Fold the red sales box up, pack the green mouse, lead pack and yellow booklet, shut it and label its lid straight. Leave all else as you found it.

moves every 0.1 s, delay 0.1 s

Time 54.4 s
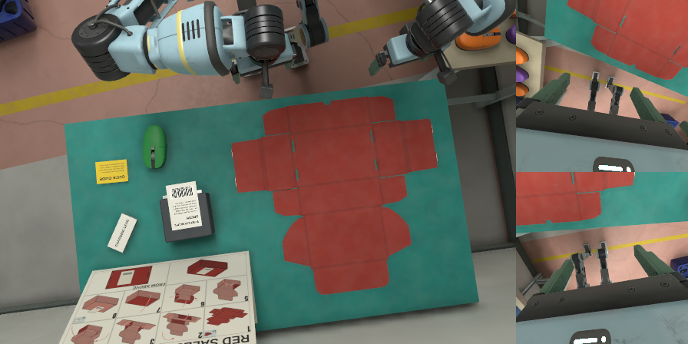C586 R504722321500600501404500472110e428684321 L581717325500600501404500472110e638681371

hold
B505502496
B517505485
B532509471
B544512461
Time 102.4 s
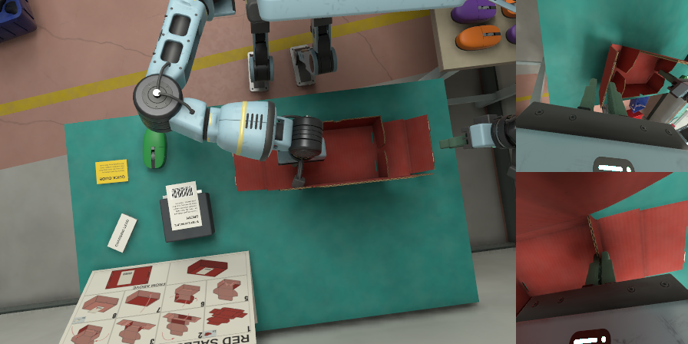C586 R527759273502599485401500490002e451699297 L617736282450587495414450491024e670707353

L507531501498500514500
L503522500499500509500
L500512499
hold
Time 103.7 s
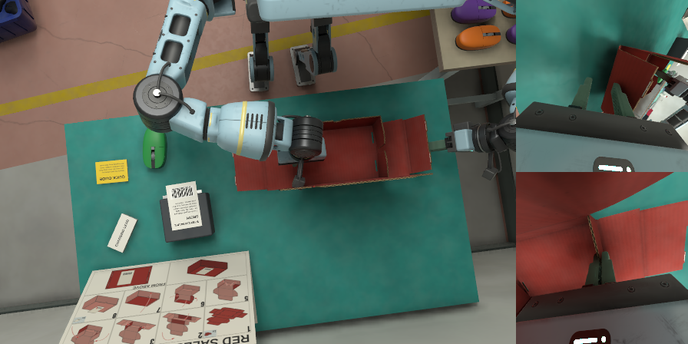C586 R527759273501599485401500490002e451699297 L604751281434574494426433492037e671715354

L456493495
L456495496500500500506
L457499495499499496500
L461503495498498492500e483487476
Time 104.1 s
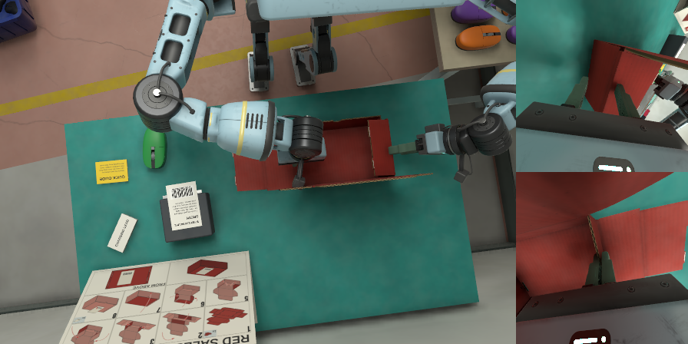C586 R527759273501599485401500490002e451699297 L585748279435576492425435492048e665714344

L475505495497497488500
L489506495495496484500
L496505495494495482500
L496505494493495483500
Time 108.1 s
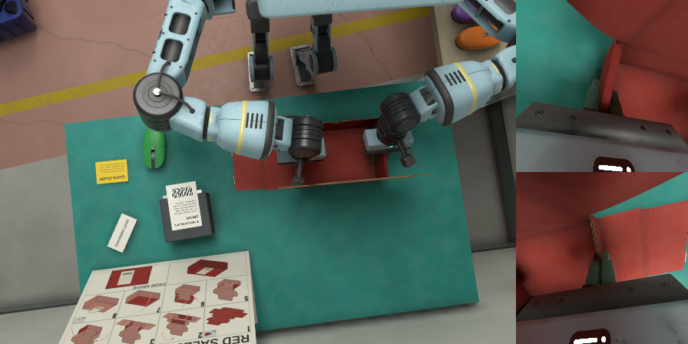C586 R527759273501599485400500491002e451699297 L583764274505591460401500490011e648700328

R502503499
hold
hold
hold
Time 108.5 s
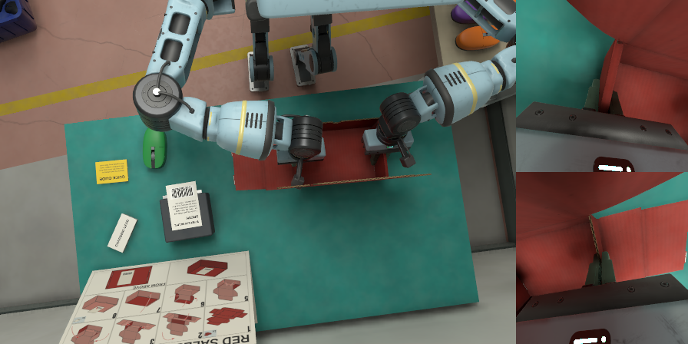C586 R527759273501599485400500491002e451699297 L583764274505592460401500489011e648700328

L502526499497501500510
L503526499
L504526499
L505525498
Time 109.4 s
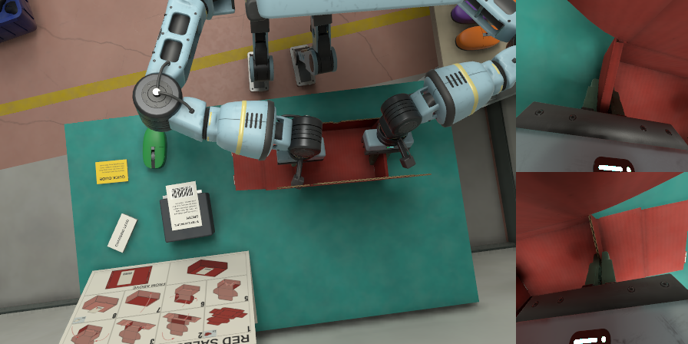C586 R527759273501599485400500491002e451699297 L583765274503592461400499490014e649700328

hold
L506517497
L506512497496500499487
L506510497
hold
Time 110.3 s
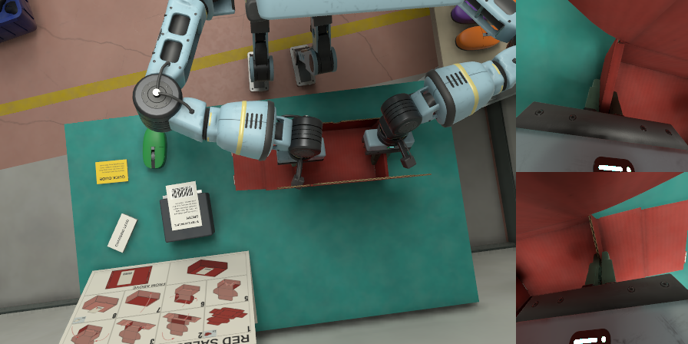C586 R527759273501599485400500491002e451699297 L584764274504592461401500490010e649700328

L504523497
L504526497
L504526498
L504526498
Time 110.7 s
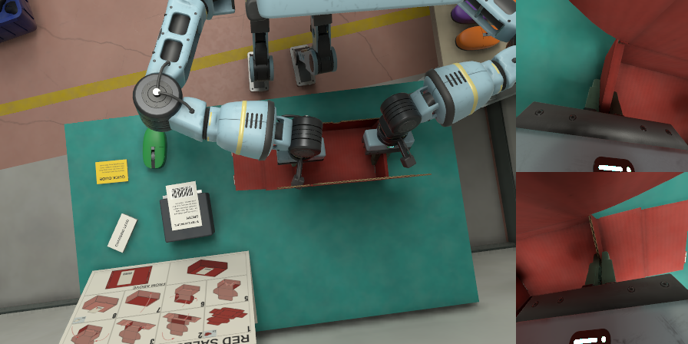C586 R527760273501599485400500491002e451699297 L584765274504592460401500490010e649700328

hold
hold
R501501498500500500500
hold
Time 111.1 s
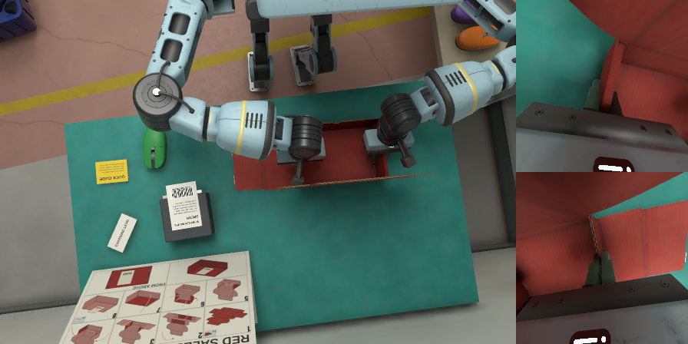C586 R526760273501599484400500491002e451699297 L584765274504592460401500490010e649700328

hold
hold
R501501498500500500500
hold
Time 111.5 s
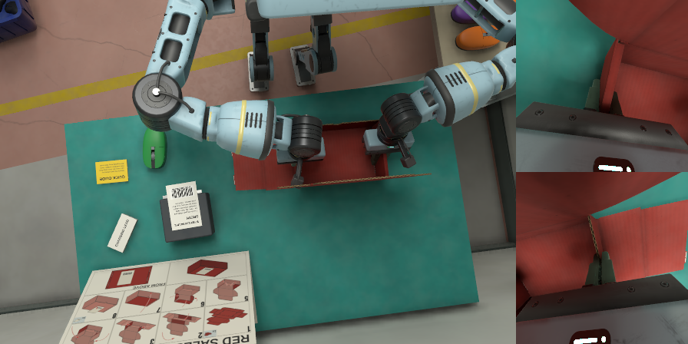C586 R526759273501599484400500492002e451699297 L584765274504592461401500490010e649700328

hold
hold
R501501498500500500524 L504521498496500499497
R501500498 L504517498
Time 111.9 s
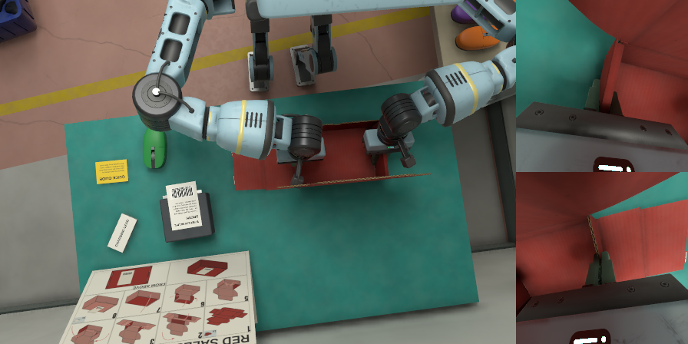C586 R526759273501599484400500492007e451699297 L584765274504592461401500490010e649700328

R500493498500499500500 L504516498
R498484498500499500515
R493470498499500498500
R487462499499500497521
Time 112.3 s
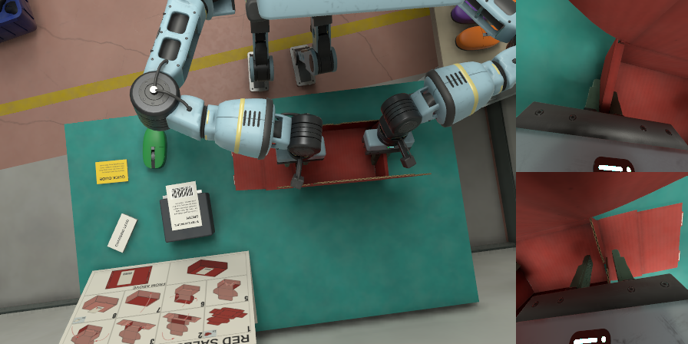C586 R525752273502599483400501491037e449696299 L584765274504592461401500490010e649700328

R476475500503500496500 L504516497496500499500
R466497500507499496519
R459514499509499497500e461513514
R456520498509500498500e464515515
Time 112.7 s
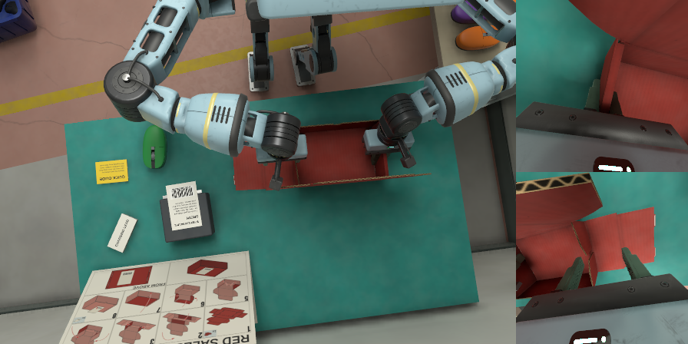C586 R511747273508599491401508491070e434697304 L584765274504592461401500490010e649700328

R454524497508500500500e468516515
R456527495506500502500e471516515
R468534495504500502500e481517511
R481541496e489518505
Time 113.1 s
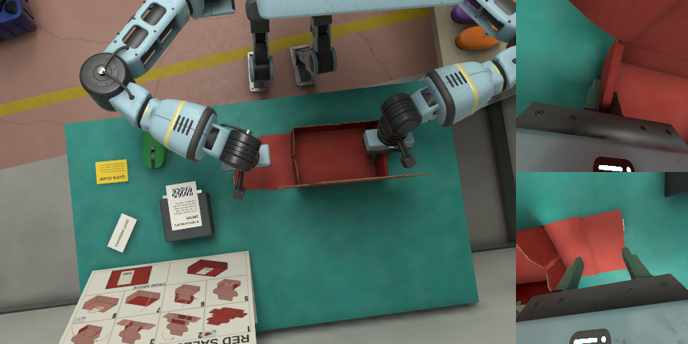C586 R493759272508600500401508491070e422704310 L584765274504592461401500490010e649700328

R492534497e495513502
R498521498
R501509498
hold
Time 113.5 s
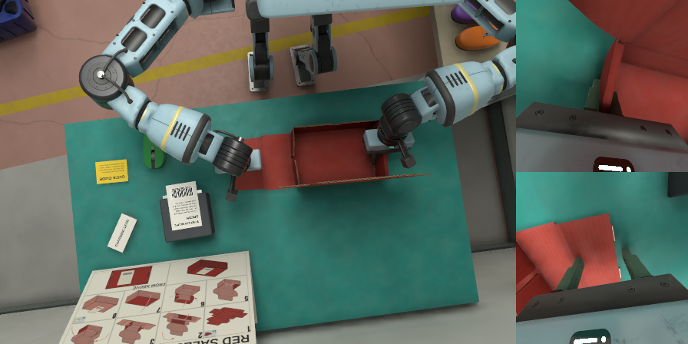C586 R491768272507600500401507491069e421707310 L584765274504592461401500490010e649700328

hold
R506505500
R511504501
R514503501
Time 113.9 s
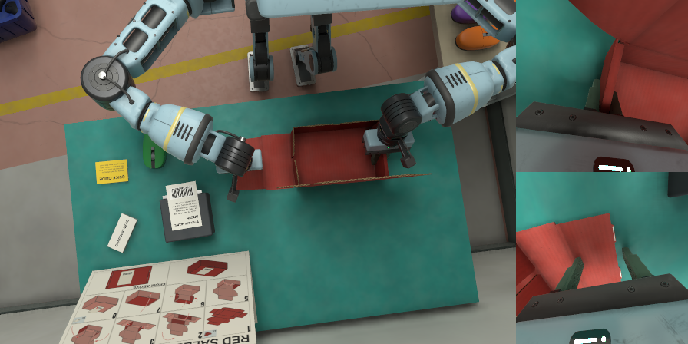C586 R492768272505600500400505492071e422707309 L584765274504592461401500490010e649700328

R513503501501500498500
R509501500
R507499500
R507495500
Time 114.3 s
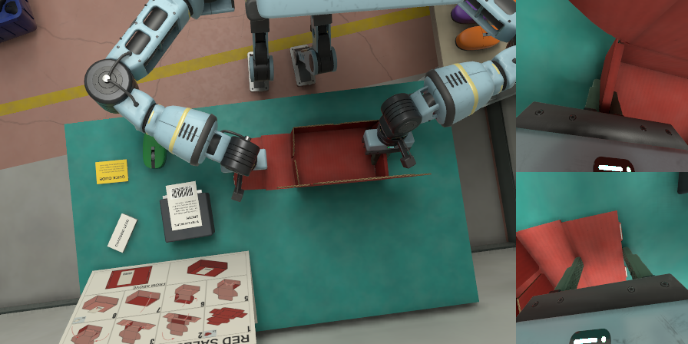C586 R494768272505600500400505492072e424707308 L584765274504592461401500490010e649700328

R507491500
R510483500
R515476501
R524471502500500498507
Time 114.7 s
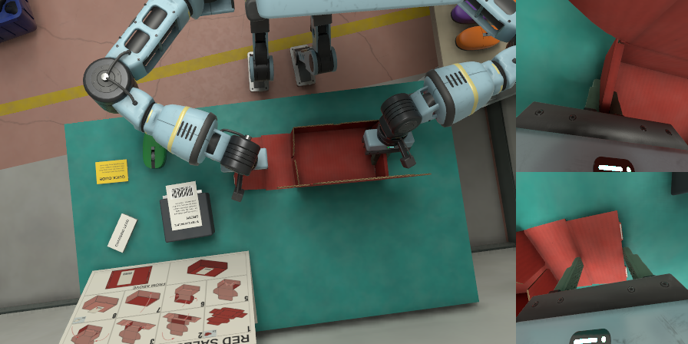C586 R495761272505600500400505492073e425704308 L584765274504592461401500490010e649700328

R527474502500500498510
R510493501500499497504
R485512498e484505510
R479529497
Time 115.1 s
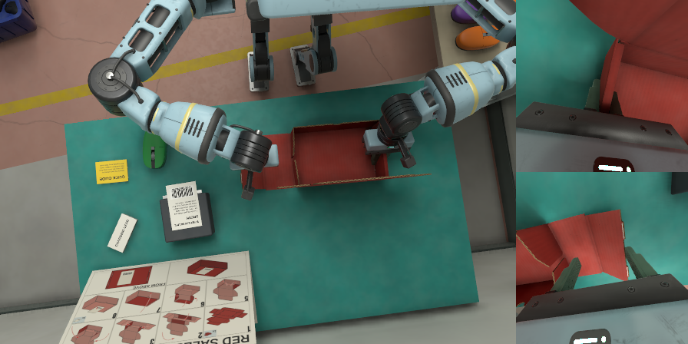C586 R497757273506600500401506491078e426702308 L584765274504592461401500490010e649700328

R485534497
R495526498
R503514499
R508506499
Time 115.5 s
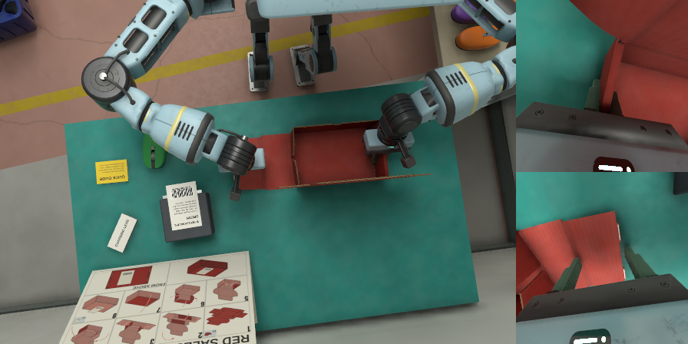C586 R494767272507600500401507491078e423708309 L584765274504592461401500490010e649700328

R509500499
R508493499
R508485499501500499486
R508480500
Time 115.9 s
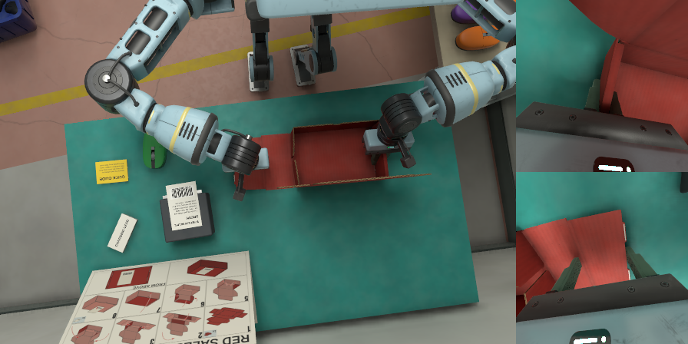C586 R496764272507600501401507492080e425706308 L584765274504592461401500490010e649700328

R509477500500500499468
R515477501e509486497 Le503508500
R520481501500500499475 L503516497
R516489500500500501500
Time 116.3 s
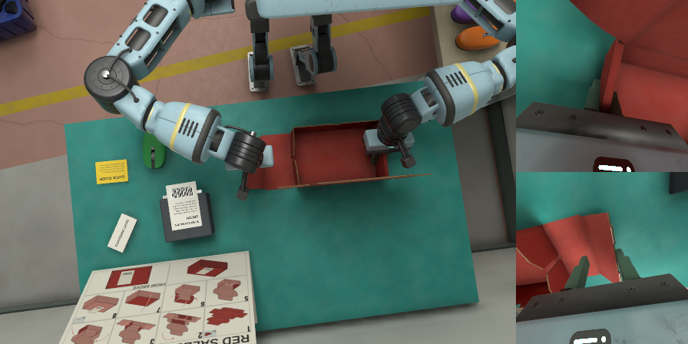C586 R500754273506600500401506492035e428701307 L584765274504592461401500490010e649700328

R511498499500500503479
R508503499500500504500
R507504499500500504500
R505503499
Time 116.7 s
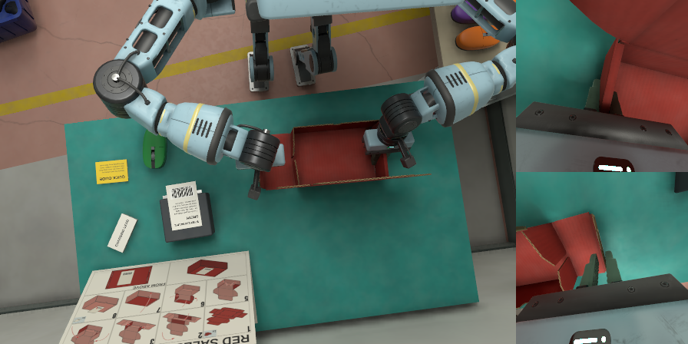C586 R503754273501600500400501492014e433699304 L584765274504592461401500490010e649700328

hold
R501501499500500500500
hold
R501501499500500500486
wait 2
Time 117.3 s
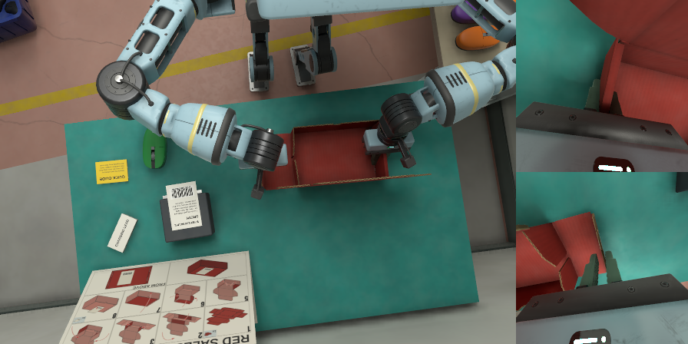C586 R504754273500600500400500492006e433699304 L584765274504592461401500490010e649700328

hold
R501500499
R503494499500500503500
R506485499500500506500
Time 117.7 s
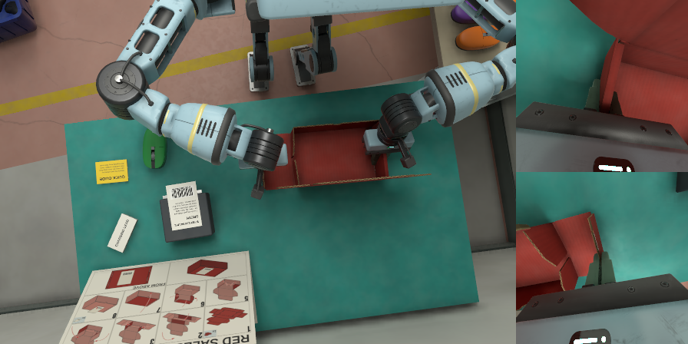C586 R504754273500600500400500492002e434699304 L584765274504592461400500490010e649700328

R514475500500500509500
R522469501499500511500
R531470502499500512500
R537476502499500513500e555475494
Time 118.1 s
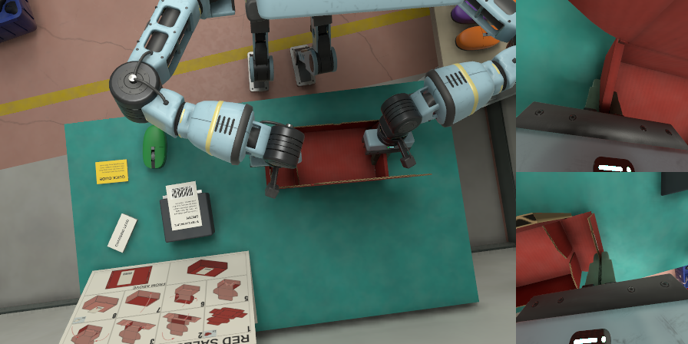C586 R510742274485599499402484492002e450690300 L584765274504592461400500490010e649700328

R541484502499500513500
R541490503498500511524e557485500
R527497501499500506500e536491502
R511501500
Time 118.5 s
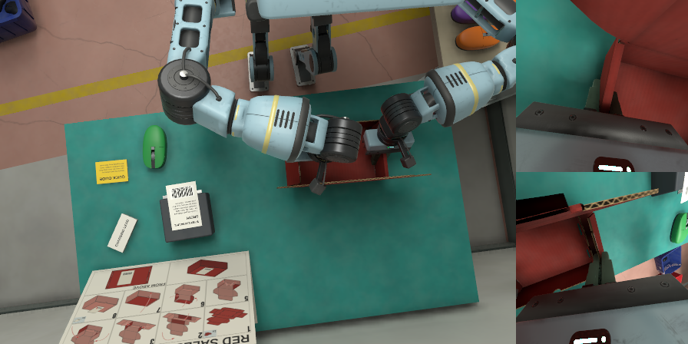C586 R526735275466594498406466492012e472683299 L584765274503592461400500490010e649700328

hold
R501500498499500498503
R501495497500500496500
R498490497501500492500
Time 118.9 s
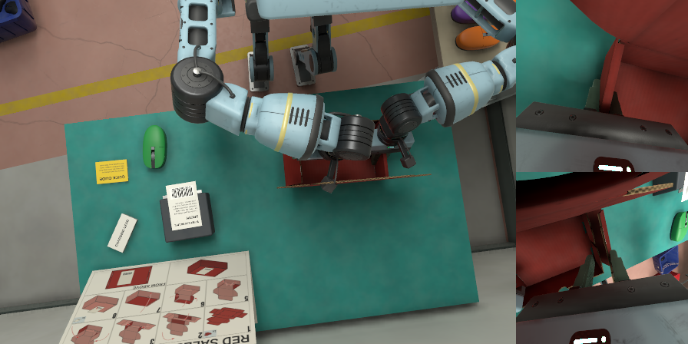C586 R527735275467594497406467493029e471682300 L584765274503592461400500490010e649700328

R493488496501500486500
R488489495502499482496
R481492495502499481500
R475496495502500481500
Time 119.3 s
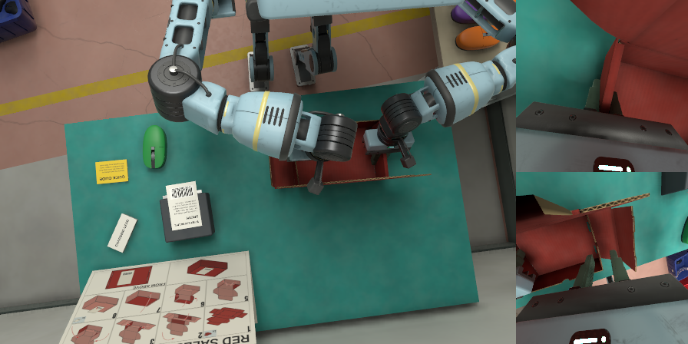C586 R523730274488599499401488491025e455684301 L584765274504592461400500490010e649700328

R471498494502500481500
R468500494502500481495e446518515
R463504493502500481500e443522521
R459508493502500481500e446527524
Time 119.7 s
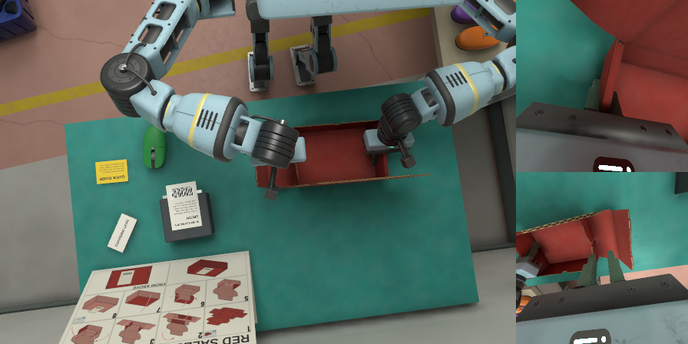C586 R510729272517599501402517492020e430692307 L584765274503592461400500490010e649700328

R461513493502500481500e450530527
R468517494502500480504e457530528
R477525496502500481500e465528526
R485533497502500482500
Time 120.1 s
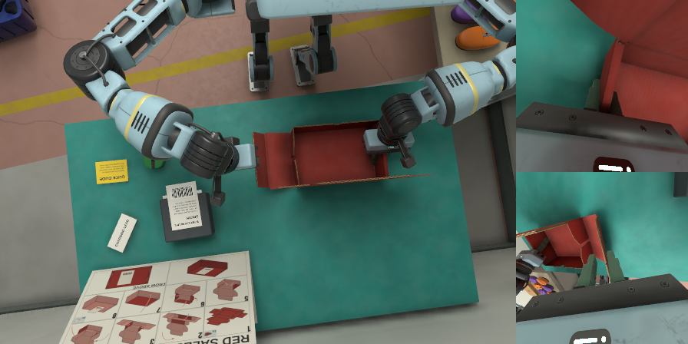C586 R494735270546589503411546493024e412705319 L584765274503592461400500490010e649700328

R493532497502500485500
R497526498501500489500
R500515499
R501506499
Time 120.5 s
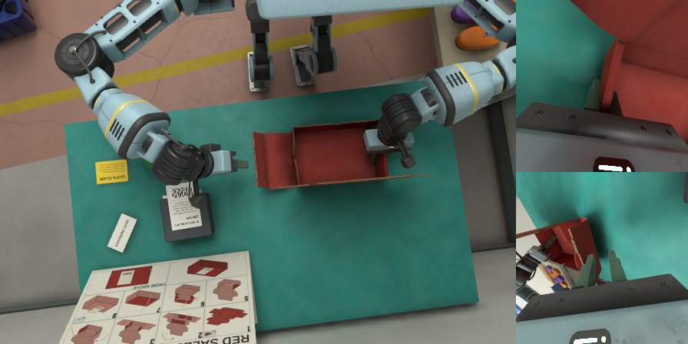C586 R491747270562578505422563494024e406713325 L584765274504592461400500490010e649700328

R501501498500500500500
hold
hold
R506506499501500499503
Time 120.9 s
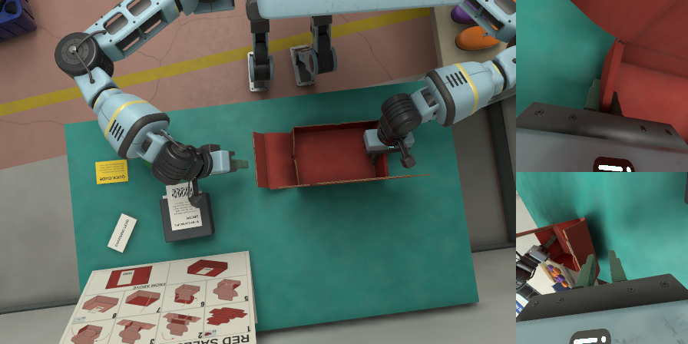C586 R491747270563578505423563493024e406713325 L584765274504592461400500490010e649700328

R514511499501500498508
R526515500501500497500
R536515501500500496505
R541507502e517500482
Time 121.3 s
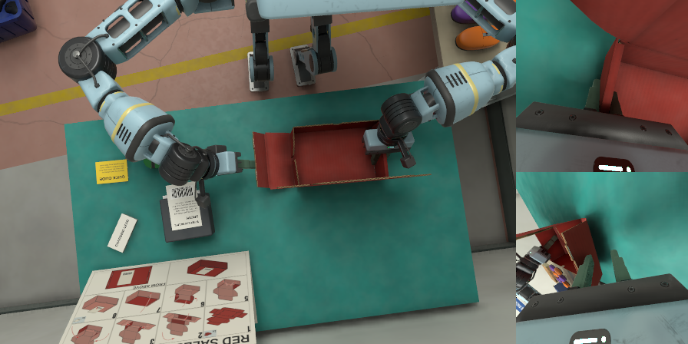C586 R499752270566575505425566494037e409716321 L584765274503592461400500490010e649700328

R543496503500500499506e521494479
R544493503e522493479
R544496502500500501506
R542499501499501505500
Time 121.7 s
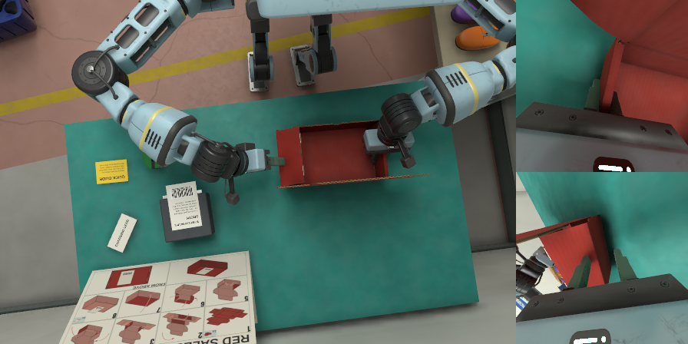C586 R517750272567574505426567494049e419713312 L584765274504592461400500490010e649700328

R537503500497502509500
R524505498495504512500
R512506496493505514500
R504507495491505516500e519476492
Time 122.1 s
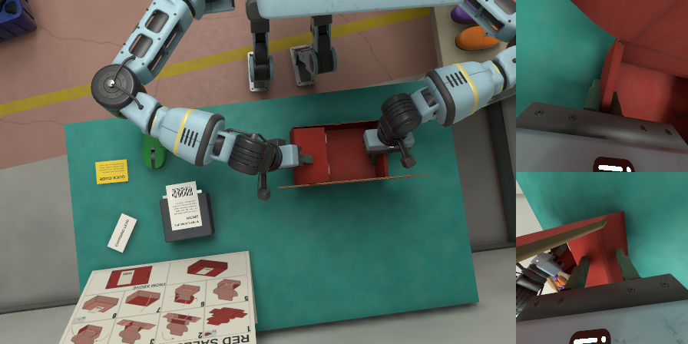C586 R530750272556583498418556494049e430707305 L584765274504592461400500490010e649700328

R503507494490504516500
R503508494489504516497
R502509493489504515490
R501511493488504514500
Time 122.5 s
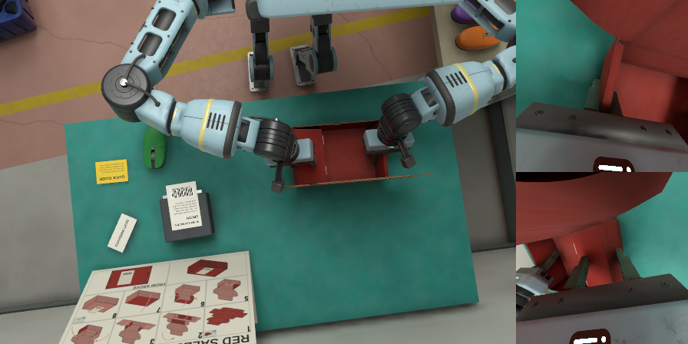C586 R530752271534592481406533492044e438698302 L584765274504592461400500490010e649700328

R502513492488503513490
R500516492488502513490
R500519491488501512490
R496522493492501511490
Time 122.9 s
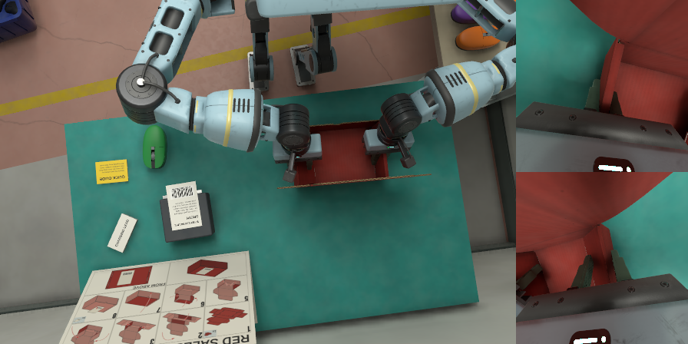C586 R529756269513592463401511492029e447693299 L584765274504592461401500490010e649700328

R494522495496500508473
R494518496499500505500e505503498
Re503501499
hold
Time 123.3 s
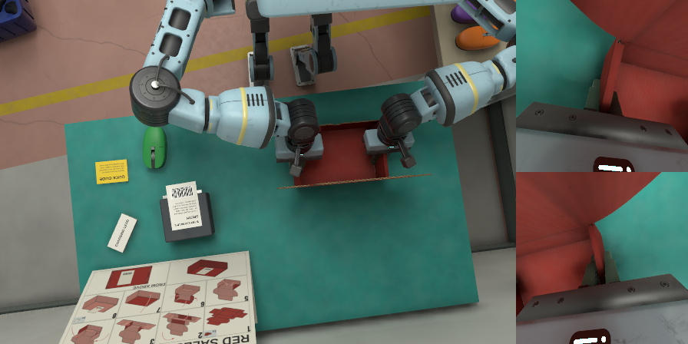C586 R526760268503590457400500492009e450693299 L584765274504592461401500490010e649700328

hold
hold
hold
R500515497
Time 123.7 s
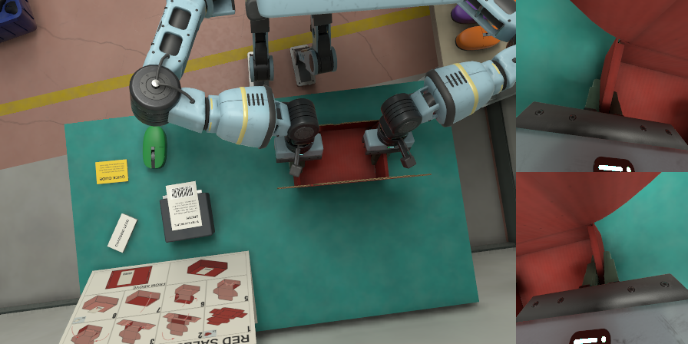C586 R526760268504590457400500492008e450692299 L584765274504592461401500490010e649700328

R499518497
R499522497
R499526497502501500507
R499527498
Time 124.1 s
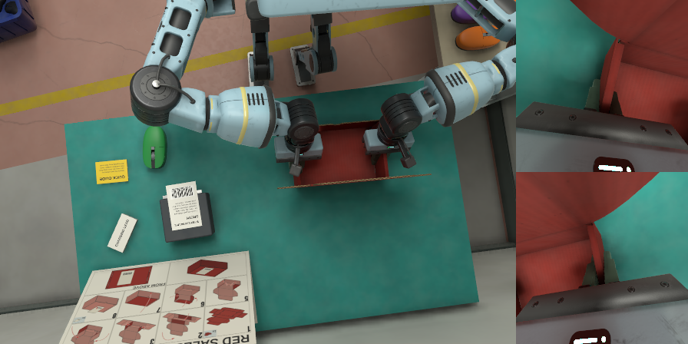C586 R526762267504590456400500491009e450694298 L584765274504592461401500490010e649700328

R499526498
R499524497
R499525496
R499524496
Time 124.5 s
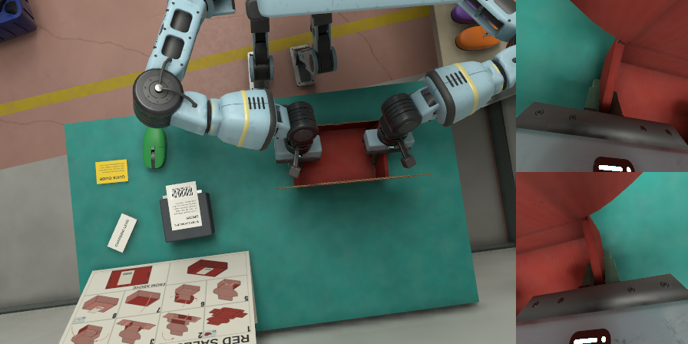C586 R526766268503591459400500492010e451696298 L584765274504592461401500490010e648700328

hold
hold
hold
R499522495498500500514 L503515497496500499515
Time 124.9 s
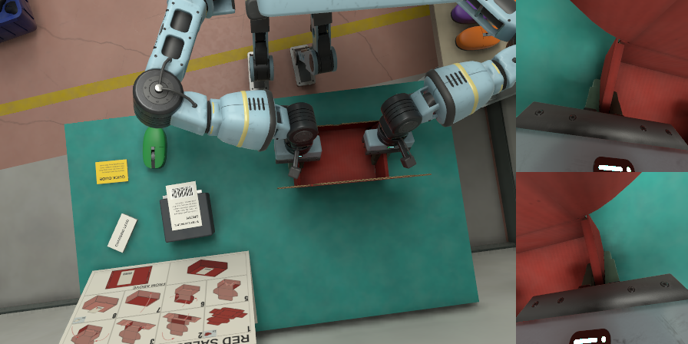C586 R526766268503591459400500492010e451696298 L584765274504592461401500490010e648700328

R499513495 L504509497
R498503496 L504502498
R499494498497500501500 L502494500497500499500
R500483502499500500506 L501484503499501500506
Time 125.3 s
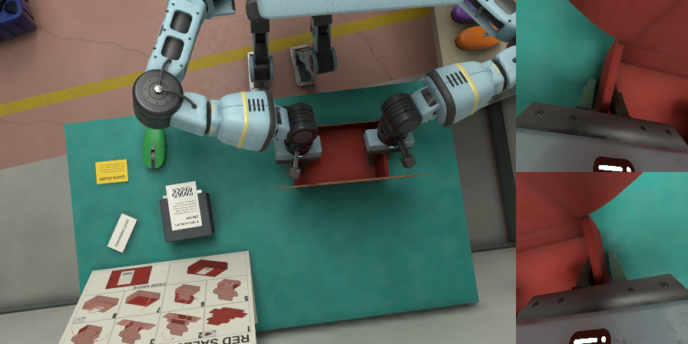C586 R526765268503592460400500492024e450695298 L584764274504592461401500490025e649699329

R499467510505499500500 L499465508504501501500
R495455515510500501511 L500453512509501501513
R486457515513500501500e487480511 L507454511513499502500
R476469512514500501505e479487512 L515462509515497504500
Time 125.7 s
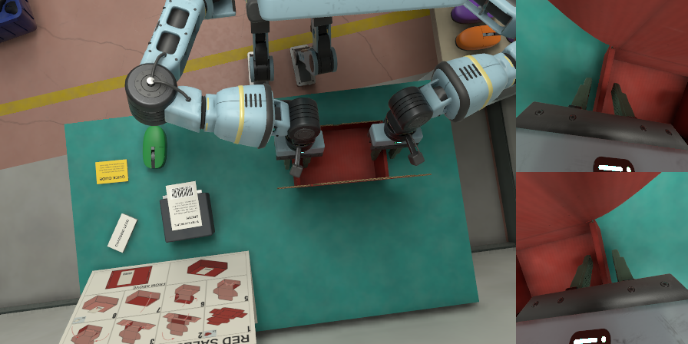C586 R525750272503595469400500492041e447687302 L584748278503595469400500491044e650692332

R462485507510501501500e467497514 L518475505512492507500
R450499505506501500506e456506518 L517488502507487510504
R444505505504501500500 L516494500504484510500
R444505505504501500505 L515496499503483510500
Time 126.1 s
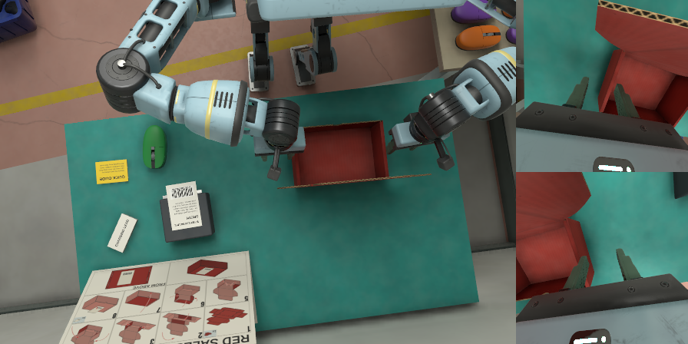C586 R507745276502598482400501493052e429689310 L591739280493598483403490476048e655692337

R445505505504502501500 L515495499503484510500e513503513
R445505505504502501506 L517495500504484510505e513503514
R446505505504501501500 L519493501506484510500e513505514
R445505505504501501506 L520493502507485510500e513505515
